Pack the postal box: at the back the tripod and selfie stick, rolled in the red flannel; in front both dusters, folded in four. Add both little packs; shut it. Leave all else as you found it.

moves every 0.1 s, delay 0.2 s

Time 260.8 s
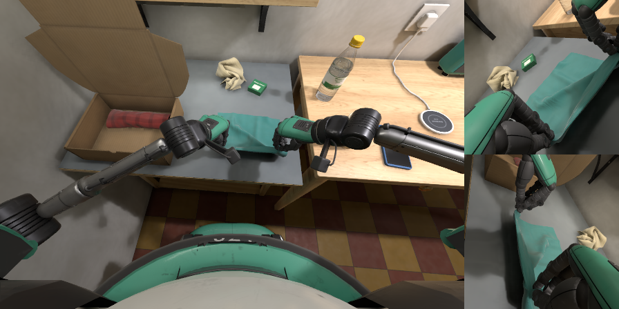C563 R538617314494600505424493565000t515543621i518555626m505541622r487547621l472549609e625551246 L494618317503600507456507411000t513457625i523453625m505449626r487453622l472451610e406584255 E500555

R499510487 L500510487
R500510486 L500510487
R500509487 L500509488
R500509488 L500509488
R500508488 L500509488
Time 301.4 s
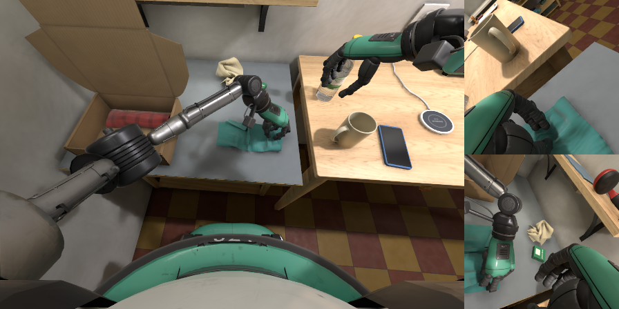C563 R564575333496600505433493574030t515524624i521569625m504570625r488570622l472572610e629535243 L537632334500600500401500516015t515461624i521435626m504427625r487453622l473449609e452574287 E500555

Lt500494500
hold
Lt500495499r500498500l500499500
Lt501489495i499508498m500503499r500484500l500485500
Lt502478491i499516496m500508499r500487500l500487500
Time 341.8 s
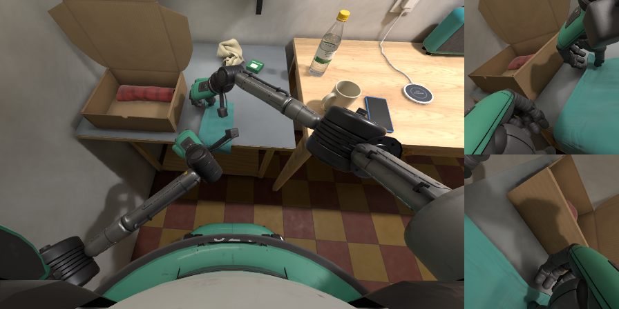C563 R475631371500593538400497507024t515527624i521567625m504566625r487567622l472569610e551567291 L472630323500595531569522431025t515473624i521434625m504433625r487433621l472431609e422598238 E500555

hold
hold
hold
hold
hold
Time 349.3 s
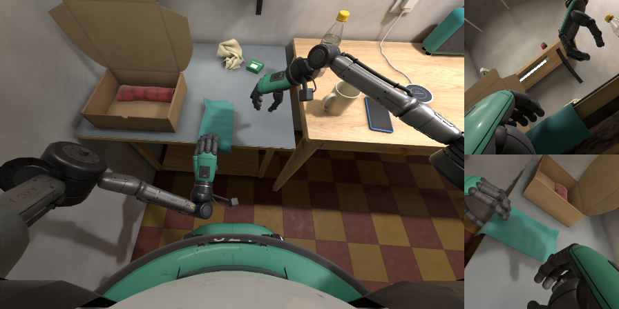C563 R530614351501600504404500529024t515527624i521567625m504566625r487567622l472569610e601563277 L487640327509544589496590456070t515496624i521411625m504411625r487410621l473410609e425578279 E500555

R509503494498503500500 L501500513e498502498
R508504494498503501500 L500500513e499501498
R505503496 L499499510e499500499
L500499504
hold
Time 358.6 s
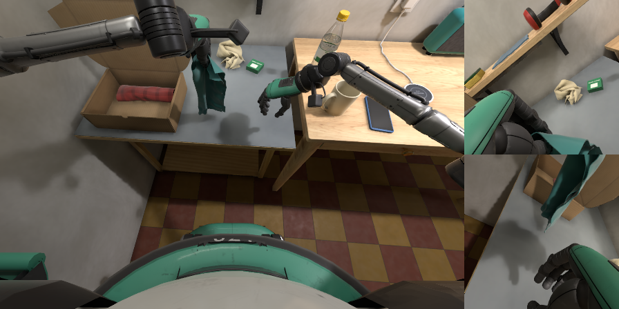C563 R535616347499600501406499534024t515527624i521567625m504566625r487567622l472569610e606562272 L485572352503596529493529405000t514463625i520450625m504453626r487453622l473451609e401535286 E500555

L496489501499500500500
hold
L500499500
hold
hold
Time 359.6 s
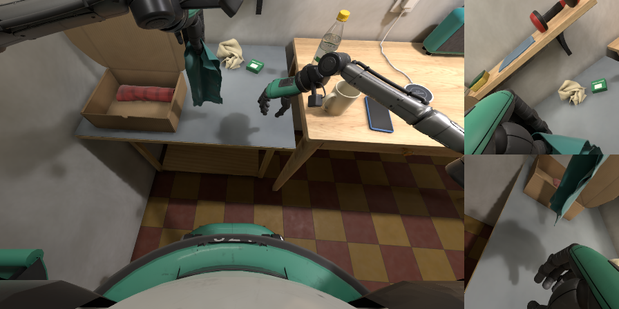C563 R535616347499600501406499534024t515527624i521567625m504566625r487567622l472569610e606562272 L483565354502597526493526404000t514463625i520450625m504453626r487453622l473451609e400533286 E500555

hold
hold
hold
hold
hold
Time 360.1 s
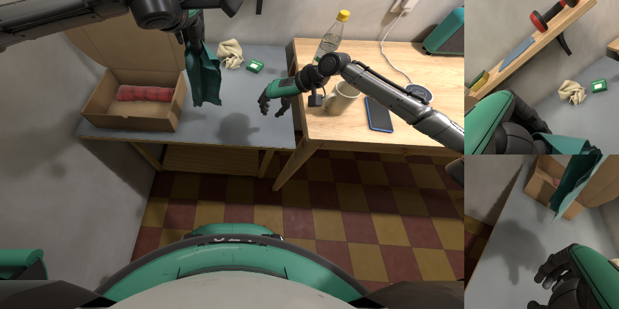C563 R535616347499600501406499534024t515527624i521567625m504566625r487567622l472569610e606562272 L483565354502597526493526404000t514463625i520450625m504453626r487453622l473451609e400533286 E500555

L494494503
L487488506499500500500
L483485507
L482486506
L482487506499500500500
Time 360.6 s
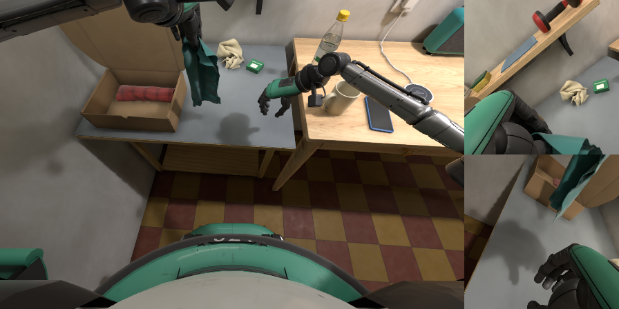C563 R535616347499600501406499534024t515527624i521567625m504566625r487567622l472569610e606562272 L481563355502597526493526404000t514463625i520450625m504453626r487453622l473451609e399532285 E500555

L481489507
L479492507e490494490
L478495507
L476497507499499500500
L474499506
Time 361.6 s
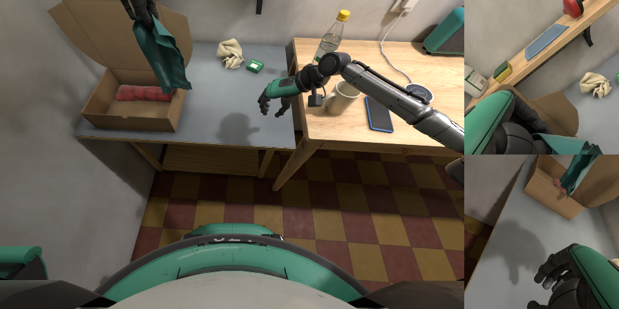C563 R535616347499600501406499534024t515527624i521567625m504566625r487567622l472569610e606562272 L456556362502597523494523403000t514463625i520450625m504453626r487453622l473451609e388529273 E500555

L462499506e490497483
L462500506499500501500e491496484
L463500506
L465500506
L466499506
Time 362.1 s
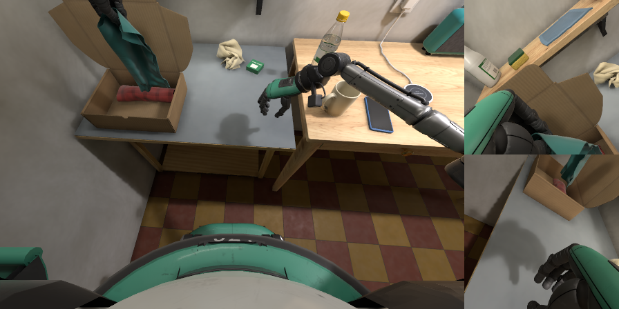C563 R535616348499600501406499534024t515527624i521567625m504566625r487567622l472569610e606562272 L436557366502598522493522403000t514463625i520450625m504453626r487453622l473451609e382529265 E500555

L468499506499500500500
L471500506
L472503506
L472506506499499500500
L472510506
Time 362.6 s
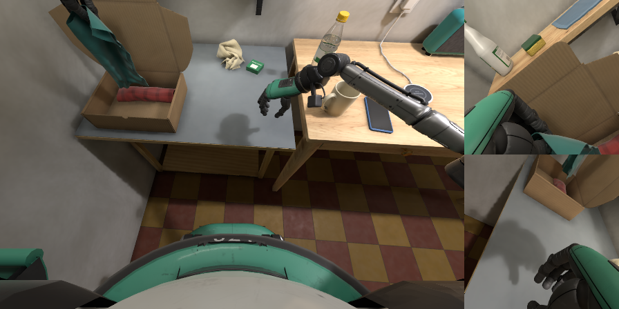C563 R535616347499600501406499534024t515527624i521567625m504566625r487567622l472569610e606563272 L418557370502598520493520402000t514463625i520450625m504453626r487453622l473451609e380529260 E500555

L474514506499500500500
L476517506
L479518506499500501500
L484517504
L490515503499500500500
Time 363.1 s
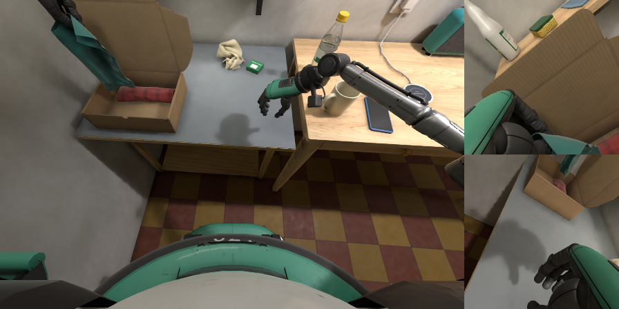C563 R535616347499600501406499534024t515527624i521567625m504566625r487567622l472569610e606562272 L404563373502598519493519402000t514463625i520450625m504453626r487453622l473451609e379531259 E500555

L494514501
L498512501
L499510500
L500510500
L500510500
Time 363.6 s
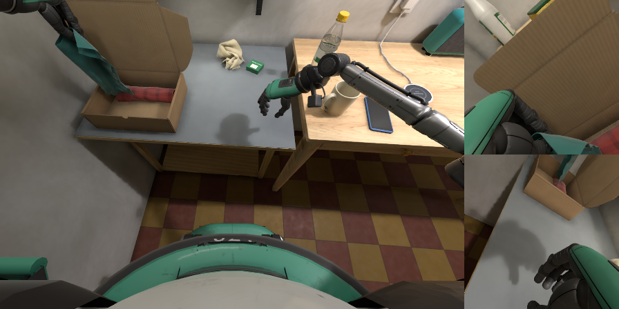C563 R535616347499600501406499534024t515527624i521567625m504566625r487567622l472569610e606562272 L399572375502598517493517402000t514463625i520450625m504453626r487453622l473451609e380533260 E500555

L500509500
L500509500
L500508500
L500505500
Le500496502
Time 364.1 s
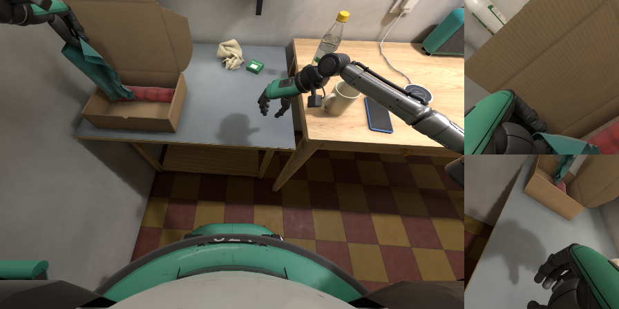C563 R535616347499600501406499534024t515527624i521567625m504566625r487567622l472569610e606562272 L399577375502598517493517402000t514463625i520450625m504453626r487453622l473451609e380534260 E500555

hold
hold
hold
hold
hold
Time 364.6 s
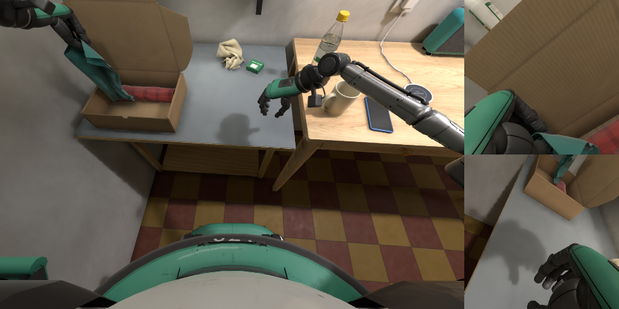C563 R535616347499600501406499534024t515527624i521567625m504566625r487567622l472569610e606562272 L399578375501598517493517402000t514463625i520450625m504453626r487453622l473451609e380533260 E500555

hold
hold
hold
L500504501
L500508502
L500510502
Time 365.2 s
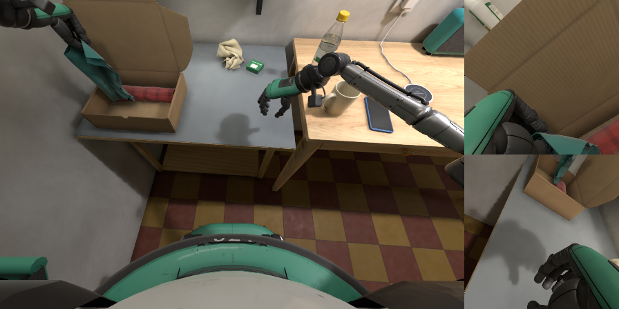C563 R535616347499600501406499534024t515527624i521567625m504566625r487567622l472569610e606562272 L399578375502598517493517402000t514463625i520450625m504453626r487453622l473451609e380533260 E500555

L500509501500500501500
L500508499
L500507497499501500500
L500507495
L499507493499500500500
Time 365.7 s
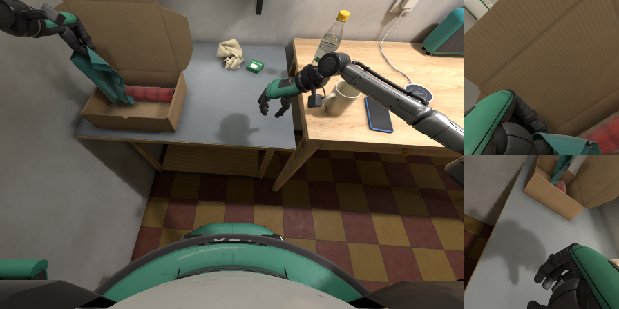C563 R535616347499600501406499534024t515527624i521567625m504566625r487567622l472569610e606562272 L399583375501599517493517402000t514463625i520450625m504453626r487453622l473451609e380534260 E500555

L499506492
L500506491499500500500
L500506492
L500506493499500500500
L499507493498500500500
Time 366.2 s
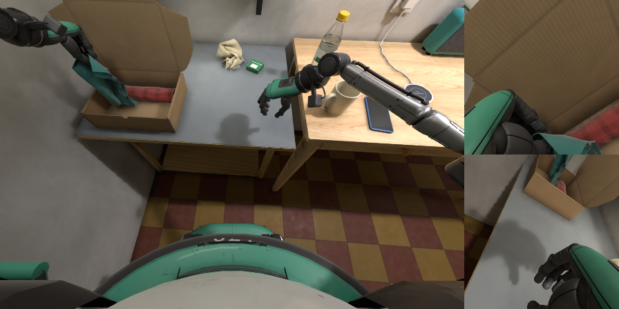C563 R535616347499600501406499534024t515527624i521567625m504566625r487567622l472569610e606562272 L399587371501599515493515401000t514463625i520450625m504453626r487453622l473451609e379535258 E500555

L499507492
L500506492498500500500
L500506492
L500506493499500501500
L499507493499500501500
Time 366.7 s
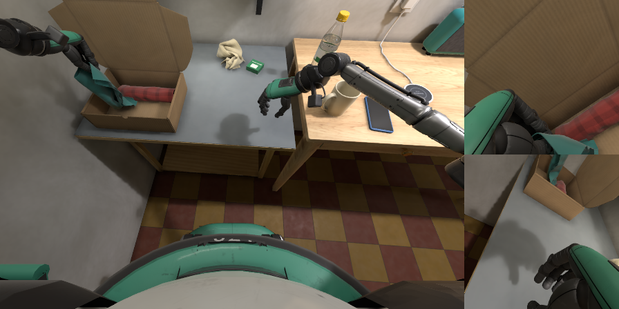C563 R535616347499600501406499534024t515527624i521567625m504566625r487567622l472569610e606562272 L398591367501599513493513401000t514463625i520450625m504453626r487453622l473451609e378535255 E500555

L500507492498500500500
L499507492
L499506492499500500500
L499506492498500500500
L500506493
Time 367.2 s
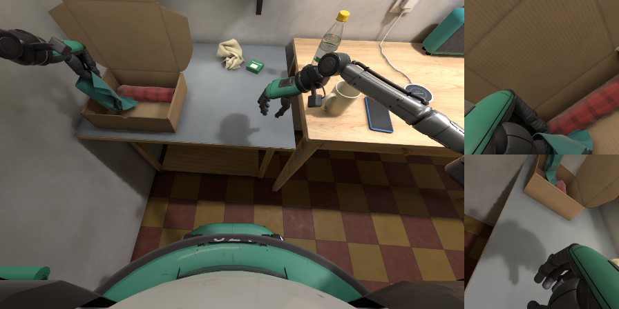C563 R535616347499600501406499534024t515527624i521567625m504566625r487567622l472569610e606562272 L398594363500599511493511401000t514463625i520450625m504453626r487453622l473451609e377535253 E500555

L500507493499500500500
L500507492498500500500
L499507492
L499507493498500500500t504469486
L499507493498500500500
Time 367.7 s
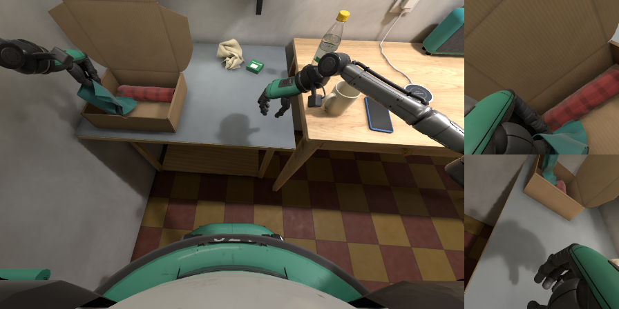C563 R535616347499600501406499534024t515527624i521567625m504566625r487567622l472569610e606562272 L398598359501600508493508401000t514463625i520450625m504453626r487453622l473451609e376535251 E500555

L500507493498500500500
L500508493498500501500
L500508493498500501500
L499507493498500500500
L499507493498500500500
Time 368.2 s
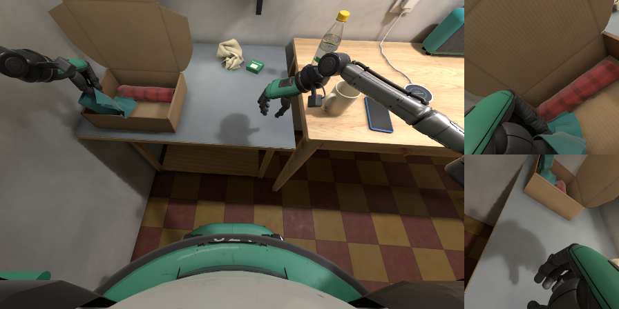C563 R535616347499600501406499534024t515527624i521567625m504566625r487567622l472569610e606562272 L397602355500600504492504400000t514463625i520450625m504453626r487453622l473451609e376535249 E500555

L499507493498500500500
L500507493498500500500
L500507493498500500500
L500505495
hold
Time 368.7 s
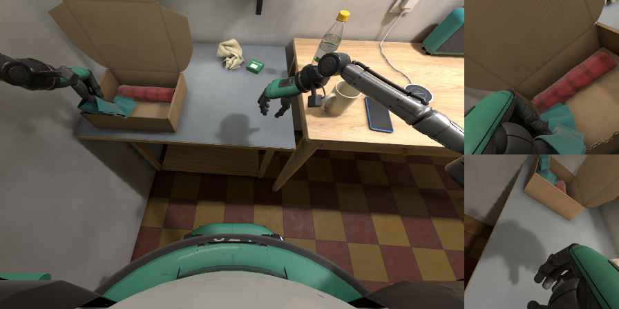C563 R535616347499600501406499534024t515527624i521567625m504566625r487567622l472569610e606562272 L397606351500600501492501400000t514463625i520450625m504453626r487453622l473451609e376535248 E500555

hold
hold
hold
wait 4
L500502502499500500500
L500504504497500500500
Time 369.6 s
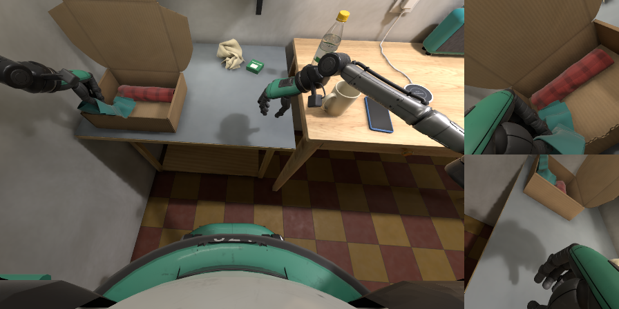C563 R535616347499600501406499534024t515527624i521567625m504566625r487567622l472569610e606562272 L397607351500600500492500400000t514463625i520450625m504453626r487453622l473451609e376535247 E500555

L500505505497500500500
L500505506497499500500
L501506505497499500500
L500506505497500501500
L501506505497500501500
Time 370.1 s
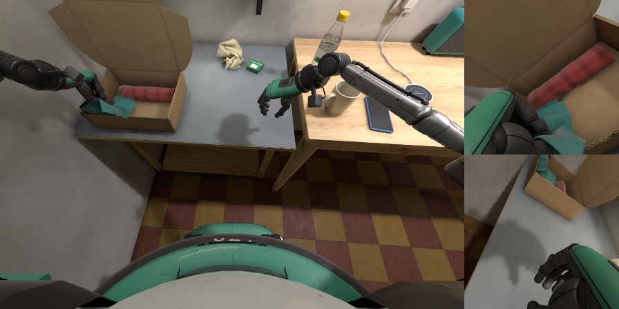C563 R535616347499600501406499534024t515527624i521567625m504566625r487567622l472569610e606562272 L397610353500600495493495400000t514463625i520450625m504453626r487453622l473451609e377537251 E500555

L501505506497500500500
L500505506497500500500
L500506505498500500500
L500506505498500501500
L500506506497500501500
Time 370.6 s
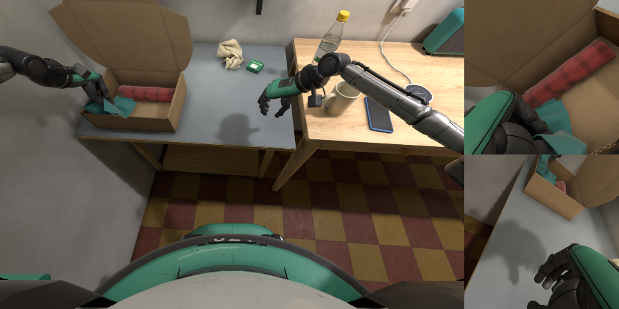C563 R535616347499600501406499534024t515527624i521567625m504566625r487567622l472569610e606562272 L397613356500599490493490401000t514463625i520450625m504453626r487453622l473451609e379539256 E500555

L501506506497500500500
L501506506498500500500
L500507506498500500500
L501507506497500500500e506501512
L500506506497500501500
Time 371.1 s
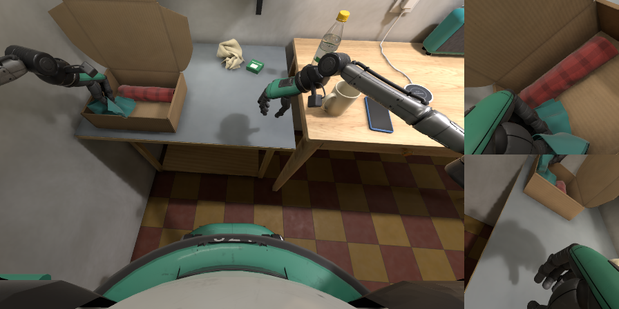C563 R535616347499600501406499534024t515527624i521567625m504566625r487567622l472569610e606562272 L397617359499599485493485401000t514463625i520450625m504453626r487453622l473451609e382541261 E500555

L501506506498500501500
L501506506498500500500
L500506506497500500500
L500506507496500500500
L500507507496500501500
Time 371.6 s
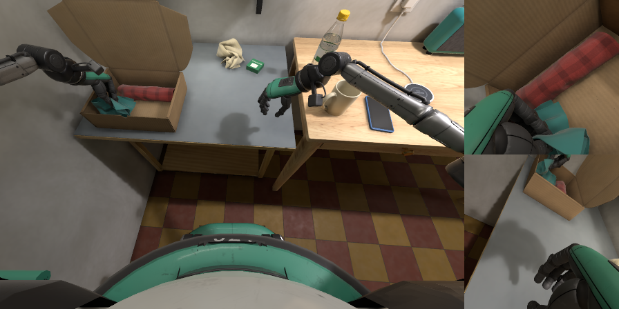C563 R535615347499600501406499534024t515527624i521567625m504566625r487567622l472569610e606562272 L398620362499598480493480402000t514463625i520450625m504453626r487453622l473451609e385542267 E500555

L500507507496500501500
L500506507495500501500
L501506507495500500500
L501506507496500500500
L500506507496500501500
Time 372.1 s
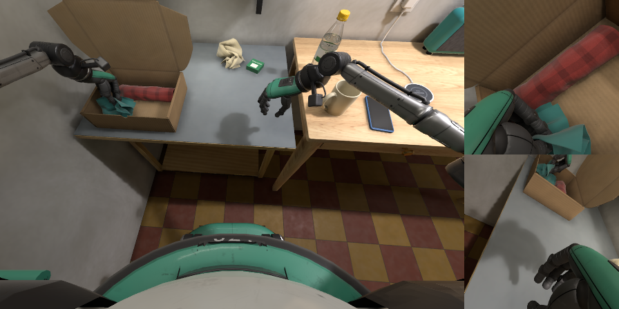C563 R535615347500600501406499534024t515527624i521567625m504566625r487567622l472569610e606562272 L398623365498596472493472404000t514463625i520451625m504452626r487453622l473451609e391545275 E500555

L500505506496500501500
L501503504
L501501502499500500500
L500500500
hold
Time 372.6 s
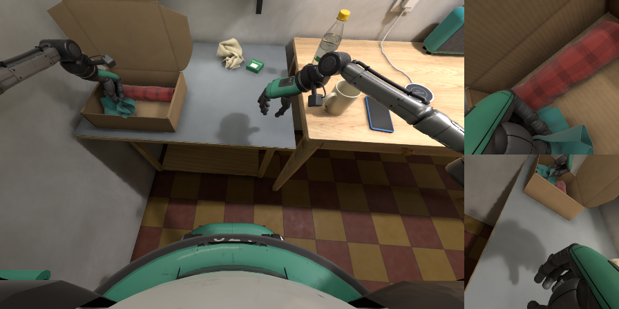C563 R535616347499600501406499534024t515527624i521567625m504566625r487567622l472569610e606562272 L398626368498594466493466406000t514463625i520451625m504452626r487453622l473451609e398547281 E500555

hold
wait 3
L500500502
L500501505
L501501506
L501501505
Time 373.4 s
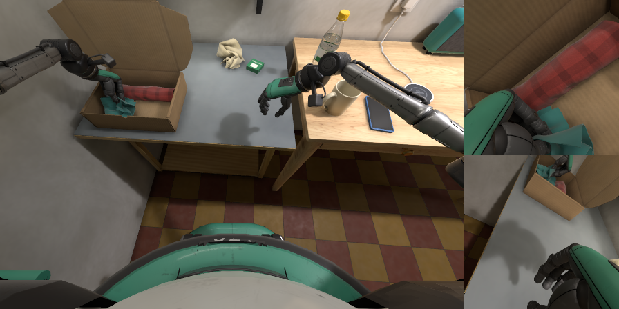C563 R535615347499600501406499534024t515527624i521567625m504566625r487567622l472569610e606562272 L398626369498594466493466406000t514463625i520451625m504452626r487453622l473451609e399547282 E500555

hold
hold
L500500500
hold
hold
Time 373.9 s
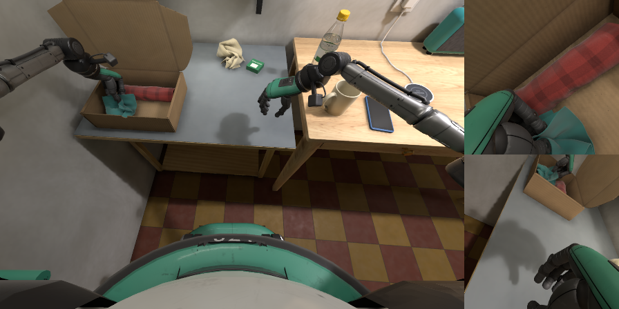C563 R535615347499600501406499534024t515527624i521567625m504566625r487567622l472569610e606562272 L398627370498594466493466406000t514463625i520451625m504452626r487453622l473451609e402548284 E500555

hold
L500499500502500501500
L500498500504500500500t503476490i500511496m500504497r500497500l499497500
L500498500505500500500t502492496i501497500m500494499r500490501l499491501
L500499501505499500500t501504499i500488501m500489500r500487500l499485501
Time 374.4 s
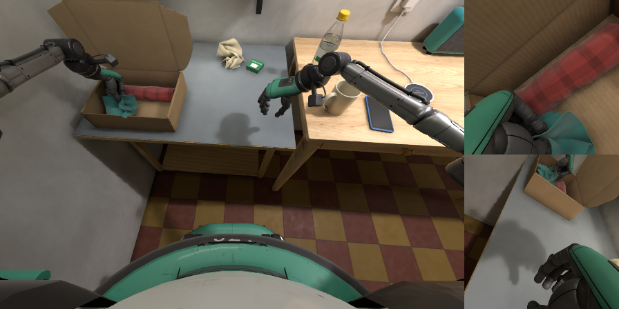C563 R535616347499600501406499534024t515527624i521567625m504566625r487567622l472569610e606562272 L398627370497595468493467406000t514463625i520451625m504452626r487453622l473451609e401548284 E500555

L500499501505500500500t501507500i499487501m501488500l500490500
L500498500505500499500t501509501i499486500m500489501r500492499
L499498500505500500500t500505501i500494499m500494500l501497499
L500498500504500500500i500499499m500498500
L500499500503500500500
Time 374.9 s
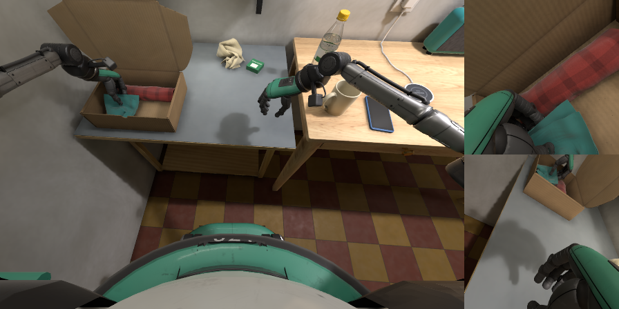C563 R535616347499600501406499534024t515527624i521567625m504566625r487567622l472569610e606562272 L398626371498597476494476403016t515468624i521436626m504438626r487438621l472438610e396547279 E500555

Li500501500
L500500500
hold
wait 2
L500497502504500499500
L500494505509500499500
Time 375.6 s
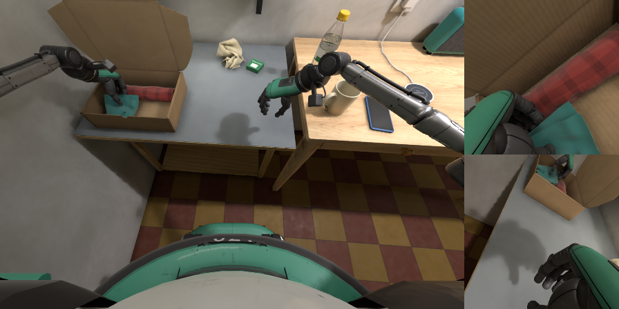C563 R535615347499600501406499534024t515527624i521567625m504566625r487567622l472569610e606562272 L398626371498598480493480402017t515469625i521437626m504438625r487437621l473435609e394547278 E500555

L500493505511500499500
L501493505511500499500
L500493505510501499500
L500494505510501498500
L501494506509500499500e496497495
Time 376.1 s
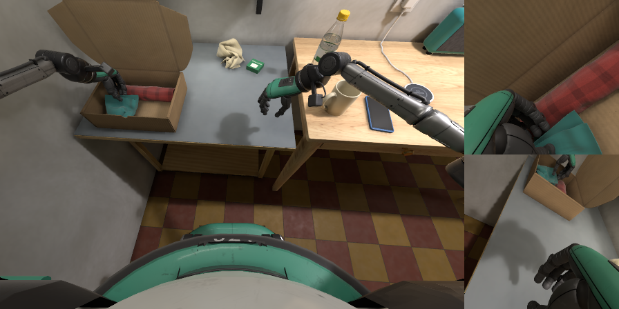C563 R535615347499600501406499534024t515527624i521567625m504566625r487567622l472569610e606562272 L399623375499600496493496400017t515469625i521437626m504438625r487437621l473435609e391547273 E500555

L501494507507500499500
L501494508507500499500
L501496507506500500500
L501494506506500500500
L501494504506500500500
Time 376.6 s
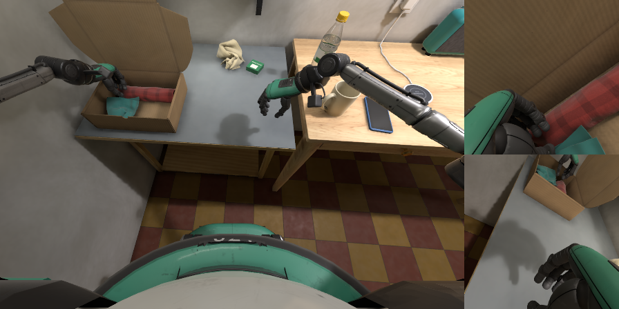C563 R535616347499600501406499534024t515527624i521567625m504566625r487567622l472569610e606562272 L399621379501599510493511401017t515469625i521437626m504438625r487437621l473435609e389547271 E500555

L500493501
L500492499
L501490498
L501490497
L501489496501500499500
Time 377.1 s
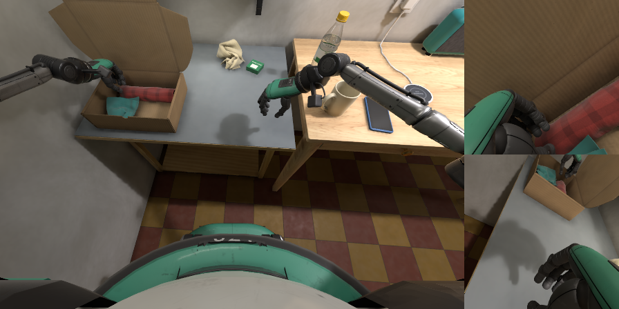C563 R535616347499600501406499534024t515527624i521567625m504566625r487567622l472569610e606562272 L399617380501599517493517402017t515469625i521437626m504438625r487437621l473435609e388546270 E500555

L501489495
L501490495500500500500
L501490495
L501491495
L501492494
